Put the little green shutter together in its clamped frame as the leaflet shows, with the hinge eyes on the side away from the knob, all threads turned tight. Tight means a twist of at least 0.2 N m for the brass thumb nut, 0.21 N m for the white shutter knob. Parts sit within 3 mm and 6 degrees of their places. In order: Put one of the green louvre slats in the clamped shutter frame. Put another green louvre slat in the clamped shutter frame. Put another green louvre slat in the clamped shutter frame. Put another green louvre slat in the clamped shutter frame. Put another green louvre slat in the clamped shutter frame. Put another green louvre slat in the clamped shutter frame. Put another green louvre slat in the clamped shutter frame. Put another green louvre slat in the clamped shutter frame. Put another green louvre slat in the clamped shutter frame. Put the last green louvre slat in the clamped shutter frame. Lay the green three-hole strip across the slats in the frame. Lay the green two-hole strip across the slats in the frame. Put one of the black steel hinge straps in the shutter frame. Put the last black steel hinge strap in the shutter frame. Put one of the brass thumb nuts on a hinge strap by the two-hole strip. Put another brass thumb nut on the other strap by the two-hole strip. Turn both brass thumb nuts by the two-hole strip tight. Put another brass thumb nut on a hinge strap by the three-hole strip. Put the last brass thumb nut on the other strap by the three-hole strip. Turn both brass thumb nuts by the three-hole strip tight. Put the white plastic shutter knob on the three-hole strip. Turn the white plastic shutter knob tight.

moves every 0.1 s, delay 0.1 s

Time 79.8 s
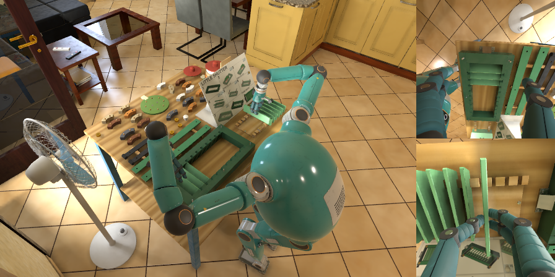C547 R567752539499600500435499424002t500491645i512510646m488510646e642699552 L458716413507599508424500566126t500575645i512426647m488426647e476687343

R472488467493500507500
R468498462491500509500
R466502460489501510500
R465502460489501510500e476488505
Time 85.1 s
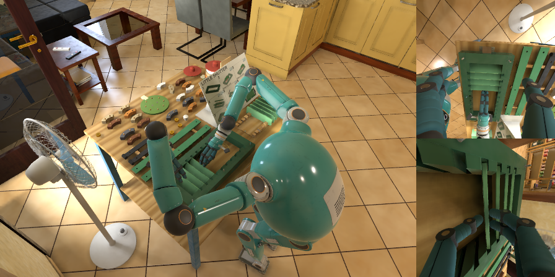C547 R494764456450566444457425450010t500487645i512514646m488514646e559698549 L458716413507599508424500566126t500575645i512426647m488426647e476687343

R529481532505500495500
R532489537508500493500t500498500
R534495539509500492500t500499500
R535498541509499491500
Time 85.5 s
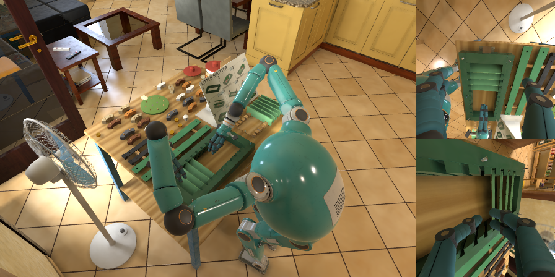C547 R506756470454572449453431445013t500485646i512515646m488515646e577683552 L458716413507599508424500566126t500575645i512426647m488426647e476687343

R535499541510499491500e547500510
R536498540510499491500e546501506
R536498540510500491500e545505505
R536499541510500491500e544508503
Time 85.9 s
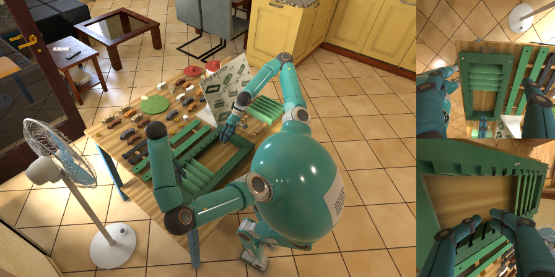C547 R522755488463584459445445437014t500484645i512515646m488515646e598683557 L458716413507599508424500566126t500575645i512426647m488426647e476687343

R535499541510500491500e542509501
R535499541510500491500
R535498541510500491500
R535498542510500491500
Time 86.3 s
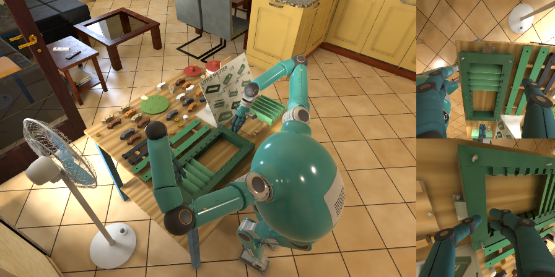C547 R538754505474592471440461430014t500484645i512515646m488515646e617688557 L458716413507599508424500566126t500575645i512426647m488426647e476687343

R535499542511500491500
R536499542511500490500
R536499542510500490500
R535499542510500491500
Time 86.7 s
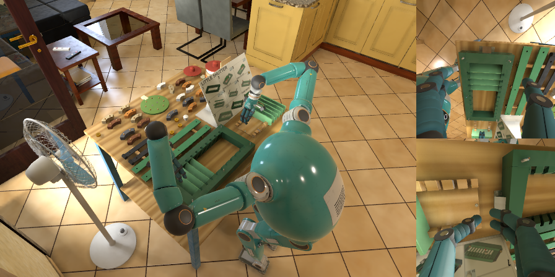C547 R554753523486598485436479426014t500484645i512515646m488515646e633695555 L458716413507599508424500566126t500575645i512426647m488426647e476687343

R534500541510500491500
R532504538508500493500
R528508534506500495500
R520509525504500497500
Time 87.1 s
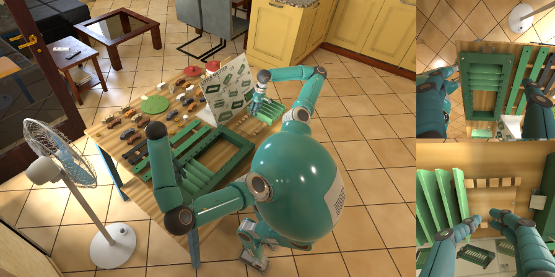C547 R568754540497600496435495424014t500484645i512515646m488515646e644701551 L458716413507599508424500566126t500575645i512426647m488426647e476687343

R512508515
R505505507
R501502502
hold
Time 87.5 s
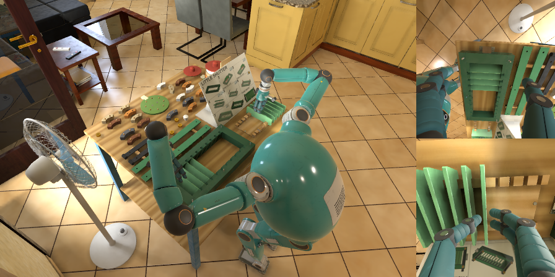C547 R575757547499600499435499424014t500484645i512515646m488515646e649703548 L458716413507599508424500566126t500575645i512426647m488426647e476687343

hold
hold
R500503500
R500507500
R500512500
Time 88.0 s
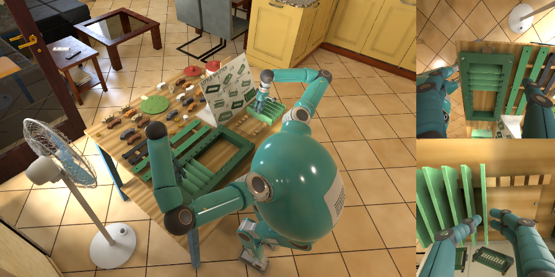C547 R575758547499600500435499424014t500484645i512515646m488515646e649703548 L458716413507599508424500566126t500575645i512426647m488426647e476687343

R500514500e499504501
R500512500500501500500
R500508500t500504500i500496500m500497500
R500504500500500500500t500505500i500495500m500496500
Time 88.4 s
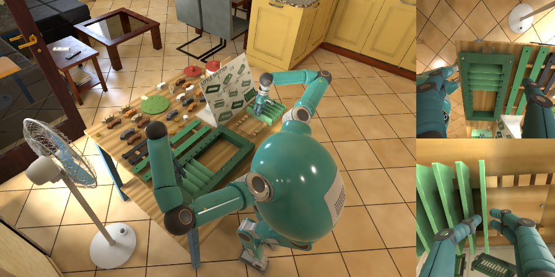C547 R575763547500600500434500425014t500484645i512515646m488515646e649704548 L458716413507599508425500566126t500575645i512426647m488426647e476687343

Rt500505500
Rt500505500i500495500m500496500
Rt500500499i500499500m500496500
Rt500501499m500499500
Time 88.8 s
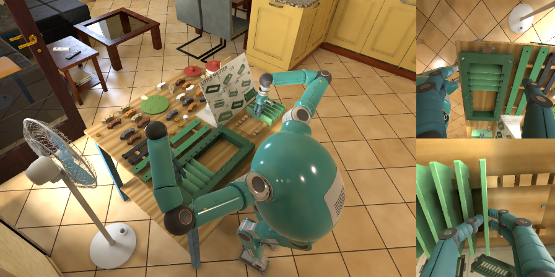C547 R575764547500600500435500424006t500489646i512511647m488511647e649704548 L458716413507599508424500566126t500575645i512426647m488426647e476687343

Rt500511495i500492496m500493497
Rt500522489i500484492m500487493
Rt500527484i500479489m500481490
R500499500t500525485i500480490
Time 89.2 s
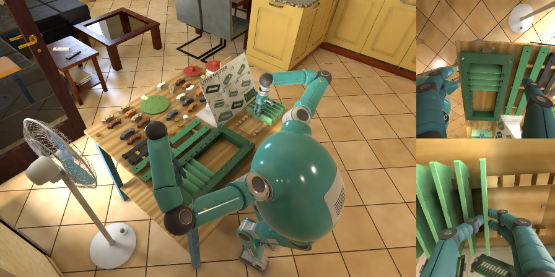C547 R575764547500600500435500424003t500490645i512510646m488510646e649704548 L458716413507599508424500566126t500575645i512426647m488426647e476687343

R500494500t500524486
R500486500
R498475497
R495466493
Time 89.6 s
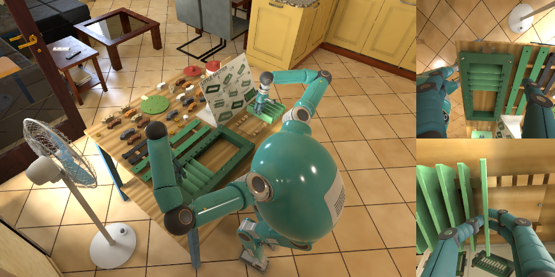C547 R575760547500600500435500424002t500491644i512510646m488510646e649704548 L458716413507599508424500566126t500575645i512426647m488426647e476687343

R487468484498500502500
R479477476495500504500
R472488468492500507500
R468497463491500509500
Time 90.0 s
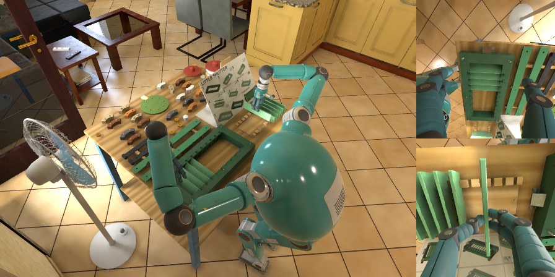C547 R567748539495600495435493425002t500491644i512510646m488510646e644700551 L458716413507599508424500566126t500575645i512426647m488426647e476687343

R467502461490500510500
R466503461489500510500
R465502461489501510500
R466502460489501510500
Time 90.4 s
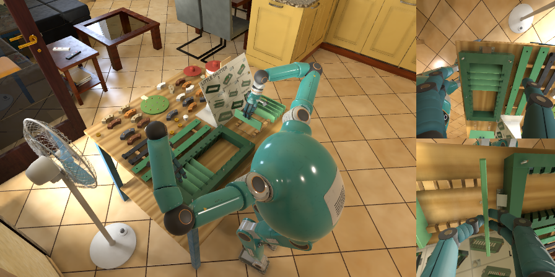C547 R552748522481596481437473427002t500491644i512510646m488510646e636695554 L458716413507599508424500566126t500575645i512426647m488426647e476687343

R466503460489500511500
R466503461489500511500
R466503461490500511500
R466502461490501511500
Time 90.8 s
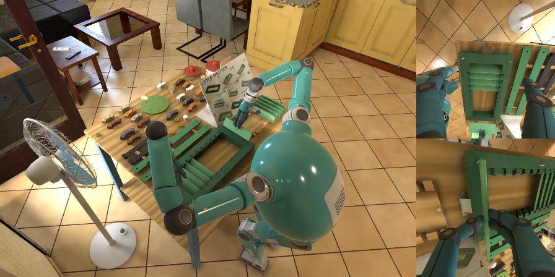C547 R537749504467589467442454433002t500491644i512510646m488510646e624691557 L458716413507599508424500566126t500575645i512426647m488426647e476687343

R465502460489501511500e463491503
R465503461489500511500e459492501
R465503461490500511500e456495500
R466504462490501510500e453498498
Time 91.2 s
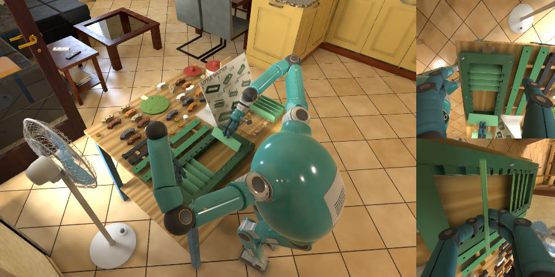C547 R522750487454577455450436442002t500491644i512510646m488510646e607687559 L458716413507599508424500566126t500575645i512426647m488426647e476687343

R469506464491500508500e452501496
R474509468493500506500
R481510477496500504500
R488508487t500523487i500479490m500480490
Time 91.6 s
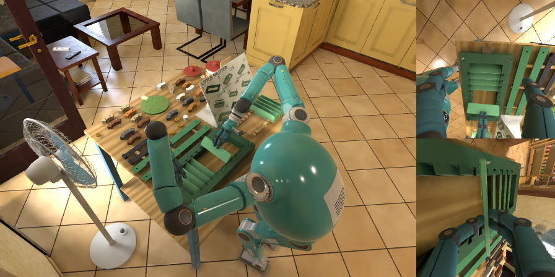C547 R509753472447567447456426450002t500491644i512510646m488510646e587688557 L458716413507599508424500566126t500575645i512426647m488426647e476687343

R495504495
hold
R500500500
hold
hold
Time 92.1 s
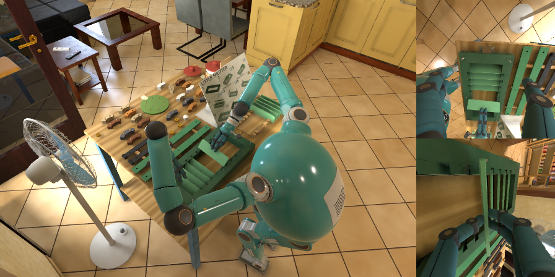C547 R507754470446566447457425450002t500491644i512510646m488510646e581691557 L458716413507599508424500566126t500575645i512426647m488426647e476687343

R499503499
R497506497501501500500
R496507495
R496507495
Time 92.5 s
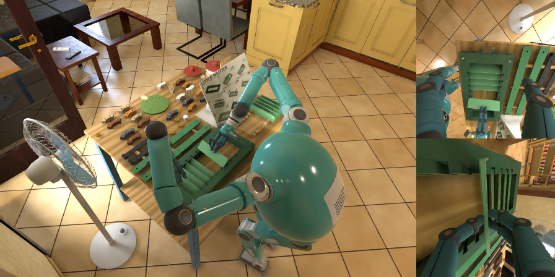C547 R506756469446566448457425450002t500491644i512510646m488510646e579692557 L458716413507599508424500566126t500575645i512426647m488426647e476687343

R497505495
R499504496
R499505495
R497506495
